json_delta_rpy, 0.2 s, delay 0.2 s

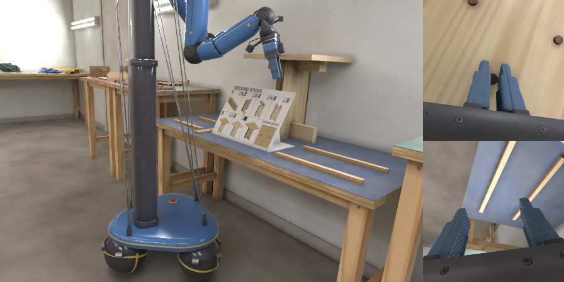R 295 -461 1046, 19 -24 -95, 72 69 -3, 67. L 627 -46 1170, 30 -59 -75, -89 -46 0, 14. Base. Camera -463 -1422 1089, 43 86 -26, 90 -44 4

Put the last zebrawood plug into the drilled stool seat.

{"left": {"position": {"x": 0.3, "y": 0.0, "z": -4.6}, "grip": 0.00}}
